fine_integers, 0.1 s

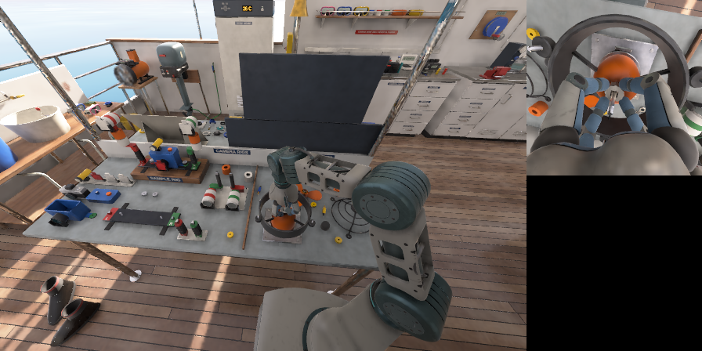R 440 156 132, 3 -11 -99, 53 85 -8, 31, tips 0 -25 157, 25 0 157, 0 26 158, -25 0 157. Base. Head 9 45. Camera 20 176 736, 70 11 -71, 16 -99 0
44004,15633,13239,8398,29645,-1591,3127,0,-2458,15730,2490,0,15724,0,2569,15761,-2550,0,15748,0,0,0,1620,7850

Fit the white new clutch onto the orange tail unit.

44015,15631,13145,8401,29656,-1590,3952,0,-2958,15730,2990,0,15724,0,3069,15761,-3050,0,15748,-1,0,-4,1615,7850
